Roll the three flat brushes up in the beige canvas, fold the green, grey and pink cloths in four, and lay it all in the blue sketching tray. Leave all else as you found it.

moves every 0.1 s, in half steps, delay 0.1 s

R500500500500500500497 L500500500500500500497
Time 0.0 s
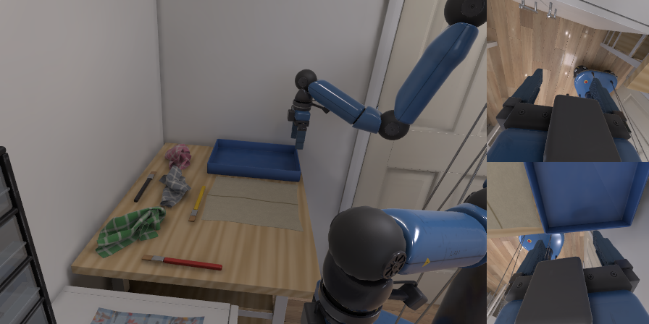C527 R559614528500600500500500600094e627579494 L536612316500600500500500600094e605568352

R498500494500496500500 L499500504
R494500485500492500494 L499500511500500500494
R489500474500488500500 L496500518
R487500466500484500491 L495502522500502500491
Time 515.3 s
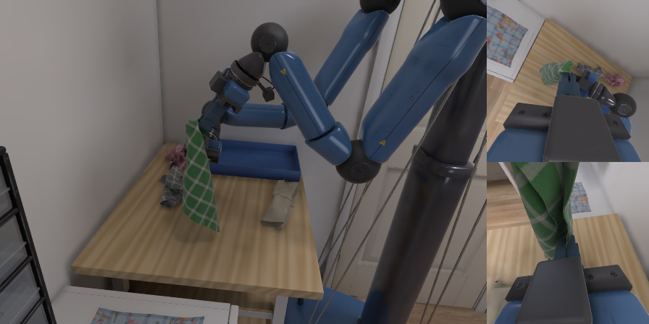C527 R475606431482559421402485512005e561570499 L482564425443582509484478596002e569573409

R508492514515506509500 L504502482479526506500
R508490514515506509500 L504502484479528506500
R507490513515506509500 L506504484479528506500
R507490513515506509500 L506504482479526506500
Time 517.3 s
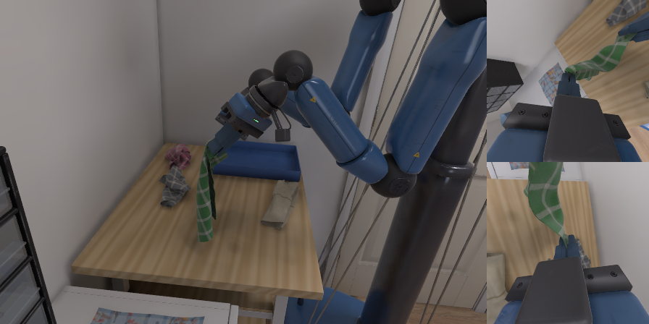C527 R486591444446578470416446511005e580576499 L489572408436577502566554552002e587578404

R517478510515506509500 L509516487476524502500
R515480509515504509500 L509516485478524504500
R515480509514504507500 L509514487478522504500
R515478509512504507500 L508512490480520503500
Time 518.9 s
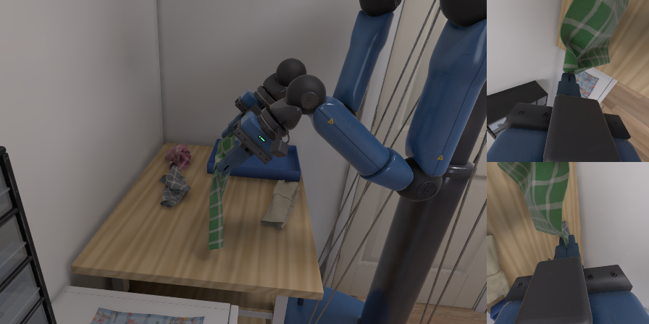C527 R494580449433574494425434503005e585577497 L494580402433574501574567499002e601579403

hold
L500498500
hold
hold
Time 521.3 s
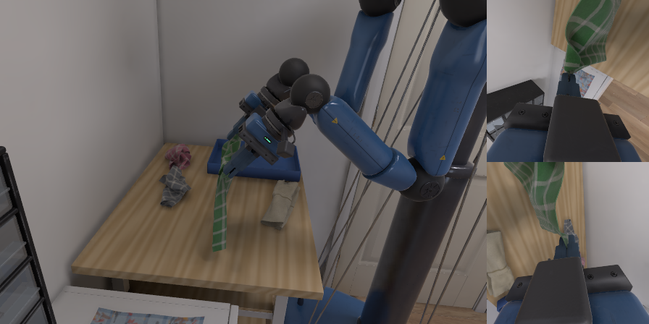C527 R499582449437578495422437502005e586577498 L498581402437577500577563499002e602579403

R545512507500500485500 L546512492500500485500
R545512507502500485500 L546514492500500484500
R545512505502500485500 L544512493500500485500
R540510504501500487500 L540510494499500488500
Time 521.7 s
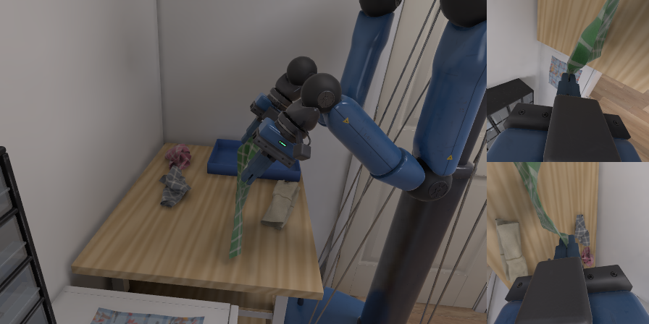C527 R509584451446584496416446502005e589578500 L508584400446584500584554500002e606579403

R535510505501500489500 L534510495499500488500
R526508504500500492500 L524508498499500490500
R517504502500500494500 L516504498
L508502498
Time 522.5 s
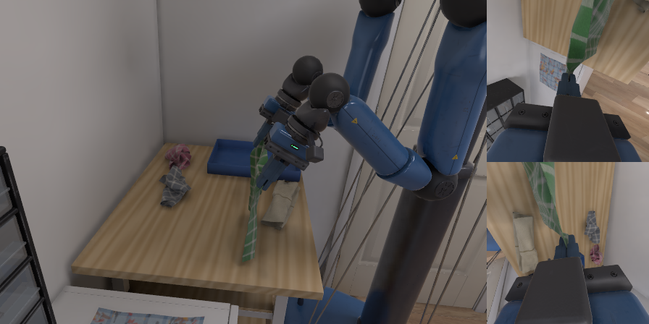C527 R516586451453588496412453502005e591578501 L516586399453588500588547499002e610579404

hold
hold
hold
hold
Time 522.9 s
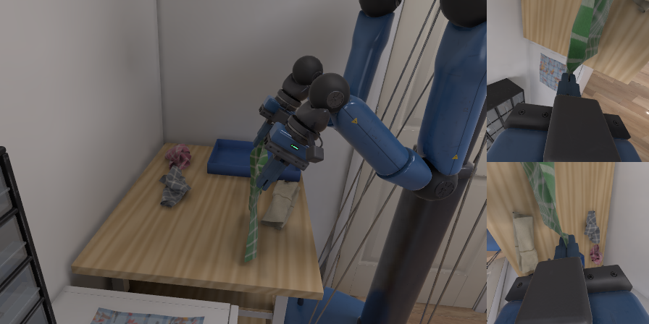C527 R516586452453588496412453502005e590578501 L516586399453588500588547499002e610579404

hold
hold
hold
hold
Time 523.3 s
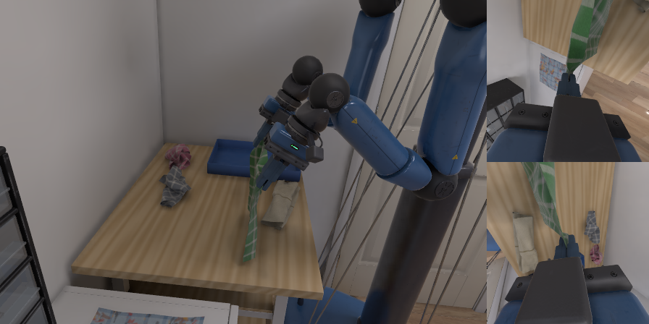C527 R516586451453588496412453502005e591578501 L516586399453588500588547499002e610579404

hold
hold
hold
hold
R498510501 L498510501
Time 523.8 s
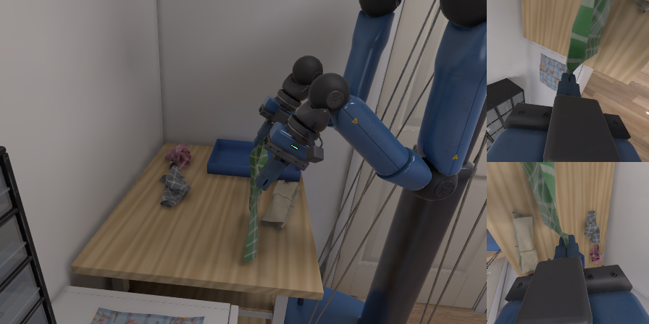C527 R516586451453588496412453502005e591578501 L516586399453588500588547499002e610579404

R495522503 L494522500
R488530503 L489530499
R486534502 L485532500
R482534503 L482532501
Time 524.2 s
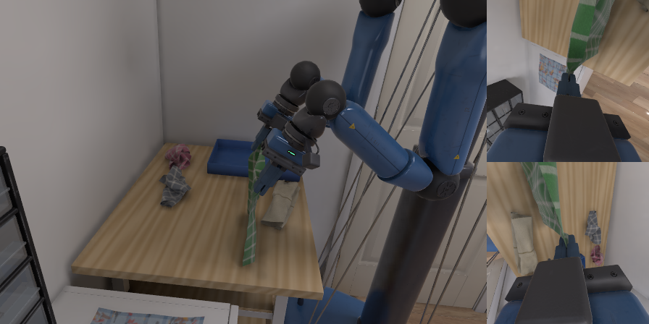C527 R514590452453588496412453502005e591578502 L514590399453588500588547499002e611579404

R478530502 L479532499
R473530501 L473530499
R469530500 L469530500
R465530501 L465530501
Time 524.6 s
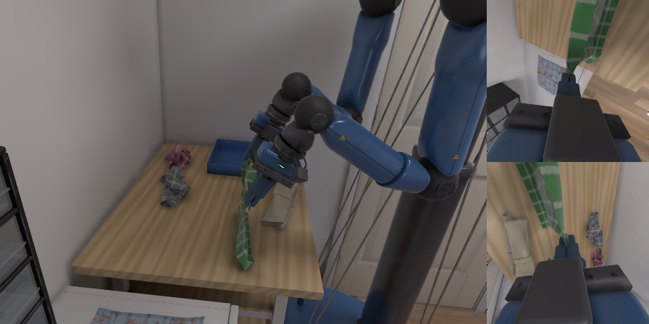C527 R510598452453588496412453502005e591578503 L509598399453588500588547499002e609579404

R463530501 L463530501
R463530501 L463530501
R465530499 L463530501
R465530501 L465530501
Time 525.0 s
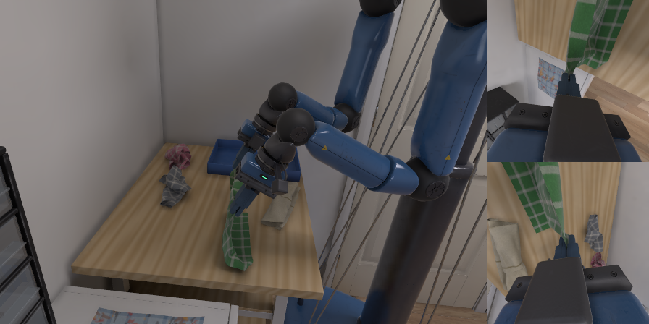C527 R502605452453588496411454502005e588578501 L501604399453588500588547499002e604579403

R463528501 L465528499
R463530501501500502500 L463530499501500502500
R463530501 L463530499
R463530499501500502500 L463530501501500502500
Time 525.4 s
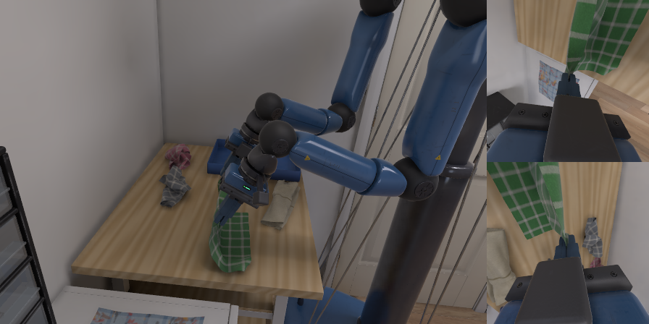C527 R493612452453588497412453502005e585577500 L493611399453588500588547499002e598579403

R463530499 L461530502
R463530501499500504500 L461530500499500502500
R463530501 L461528500499500504500
R461528502 L463528501
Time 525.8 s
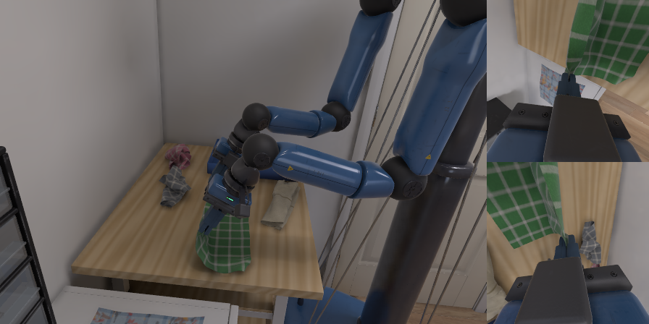C527 R485619452452588497412452502005e580576498 L484618399451587500587549499002e592579403

R461526500501500502500 L463528501501500502500
R459526500501500504500 L459526500
R457528501 L457528501501500502500
R452530500499500502500 L454528500
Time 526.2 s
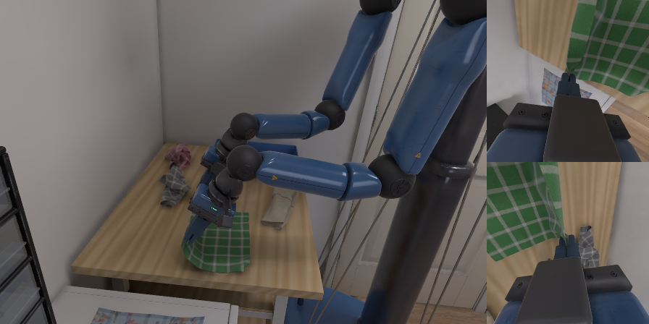C527 R476625452450587497413450501005e574574495 L475625399450586500586550499002e585578402

R452530500499500502500 L452530500499500502500
R453528502 L451528501499500504500
R455526501501500502500 L453526502
R459524500501500504500 L459524500501500502500
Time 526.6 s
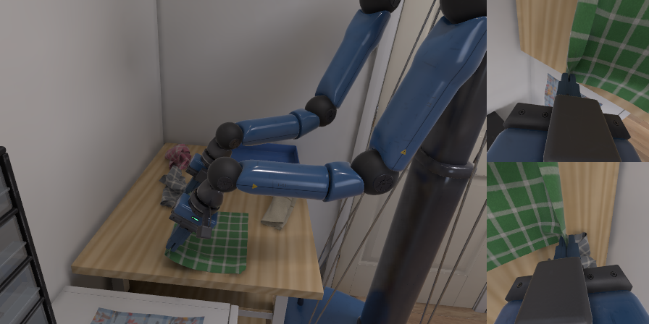C527 R465632453449586497414449502005e565570492 L465632399448585500585552499002e575576402

R465520501 L465520501
R475514500 L475514500
R484508500 L486508502
L494502502
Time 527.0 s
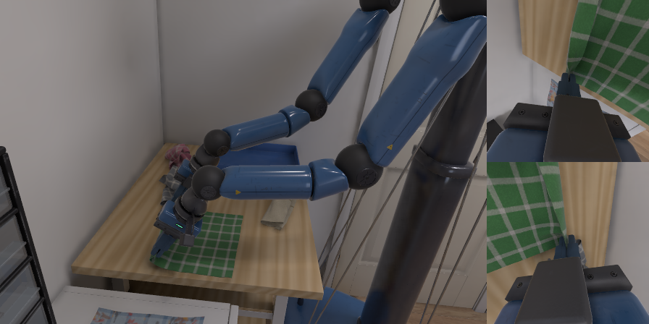C527 R457637452448585497415448502005e557565489 L457636399447585500585553499002e567573402

hold
hold
hold
R515492500498502501500 L506492498
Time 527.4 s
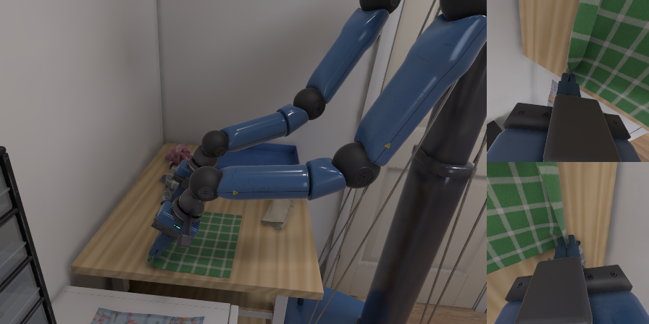C527 R457637453448585497415448502005e556564489 L456637399447585500585553499002e565572402

R527486501 L510486499500502500500
R539480500500502500500 L516480500500504500500
R548474502501504498500 L520476499499504498500
R552476503501506498500 L525476500499504498500
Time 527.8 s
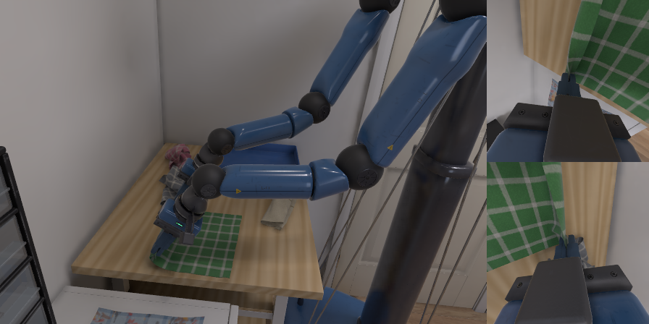C527 R462634453448585497415448503005e562568491 L458634399447585501585553498002e568573402

R550482501 L527482499499506498500
R546488500499504498500 L530488496499506498500
R544492501499504496500 L534490495499504496500
R544494501499504496500 L538492496499504496500
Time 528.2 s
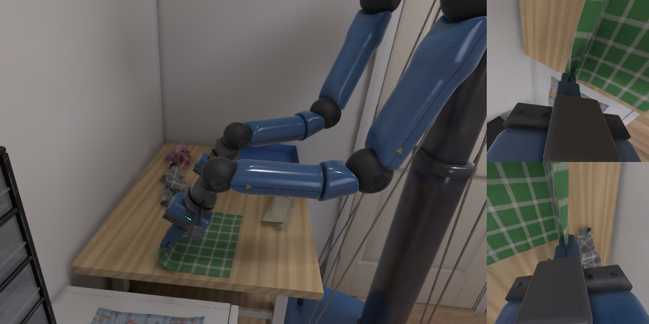C527 R473630453449586499414449506005e571573494 L464630399449586503585552494002e574575402

R542494501501504496500 L543494497
R542496501501504498500 L545496497499504498500
R540498502499504498500 L542498495499504496500
R537502501499504496500 L538504494499502496500
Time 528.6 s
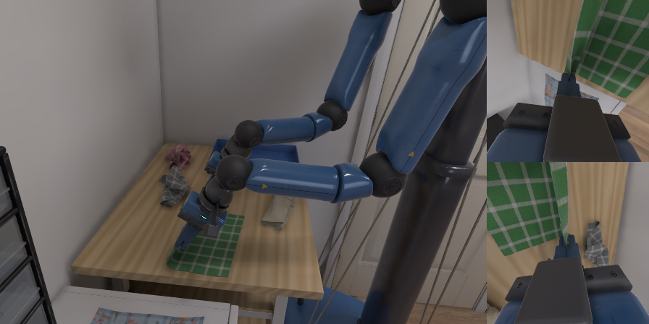C527 R482629453451587501413451509005e578575496 L473628398450587504586550492002e582577402

R535508499 L534510495499502496500
R531514500499502496500 L531516494499502496500
R530520503 L530520494499502496500
R529522501501502498500 L528522495
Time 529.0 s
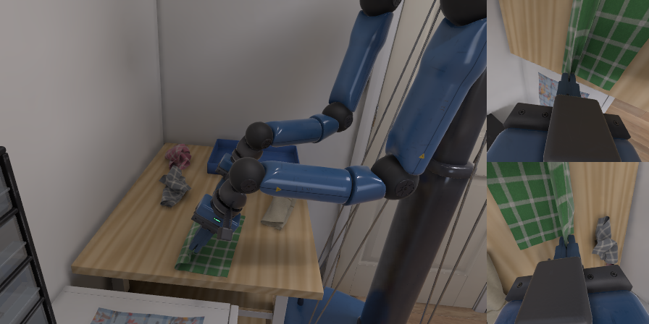C527 R490631453453588502412453511005e583576498 L481630398453588505588547490002e588578402

R529522499501502498500 L526522495499500498500
R527522499499500496500 L526522495499500496500
R525522500499500496500 L525522493
R522518498 L521520494498500499500
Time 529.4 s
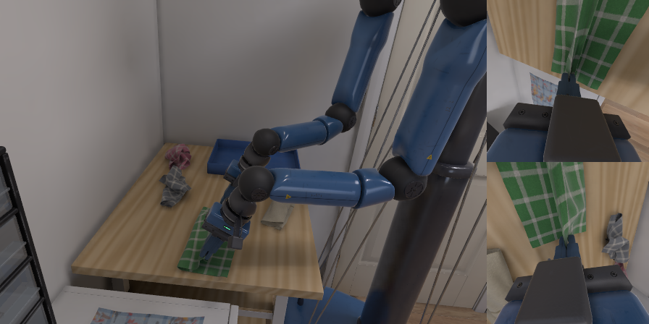C527 R496635453455589502411455512005e586577500 L487635397455589506589545490002e593579402

R516514500499500498500 L515516496498500499500
R508508500 L507508496
hold
hold
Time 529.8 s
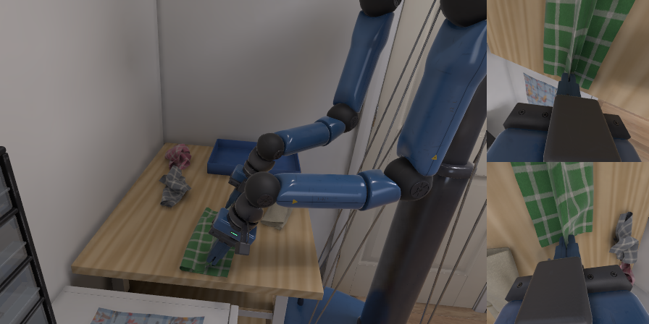C527 R500638452456590502411456512005e587578501 L491638397456590506589544489002e596579403

hold
R506506500500502500500 L501506498498502501500
R512510499502504499500 L503512497498504501500
R517514495502506499500 L507516496500506500500
R519516495502508499500 L510518497500506500500
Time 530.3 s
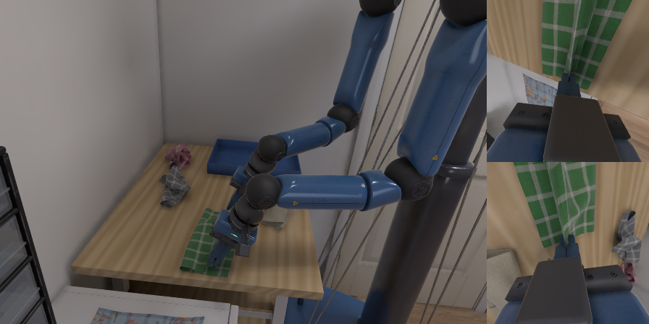C527 R501640452457590504411456513005e588578501 L491639397456590506589544487002e596579403

R517516495 L508516498498506501500
R512512497500504500500 L506512498
R506506498
hold
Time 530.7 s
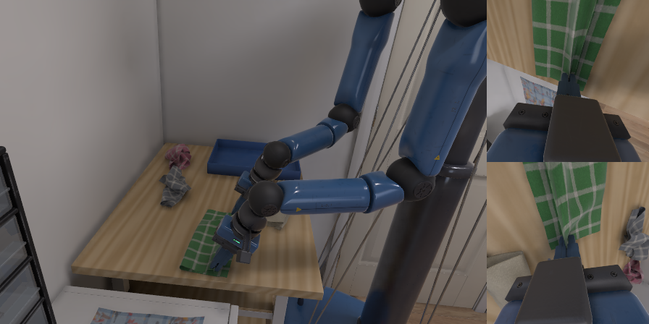C527 R504643451457590506412456517005e589578500 L493642396456590508588544484002e597579403

hold
R500498500500500500510 L500498500500500500510
R500496500500500500512 L500496500500500500515
R500494500 L500494500
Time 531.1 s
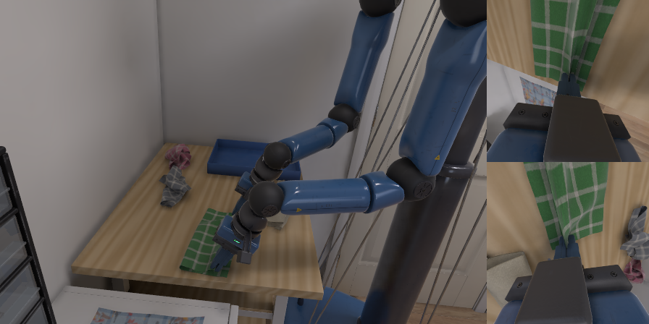C527 R505643451457590507412456517005e589578500 L493642397456590508588544484002e597579403

R500492500500500500515 L500494500500500500524
L500496500
R500496500 L500496500
hold
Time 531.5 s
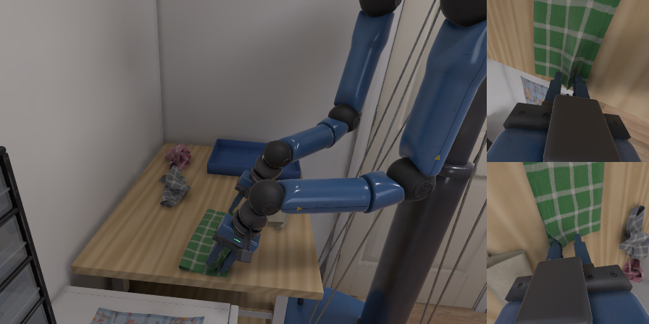C527 R505642451457590507412457517026e589578500 L493641396456590508588544484026e597579403

hold
R504492501 L504492499
R508484500 L510484497
R514478496 L514478498
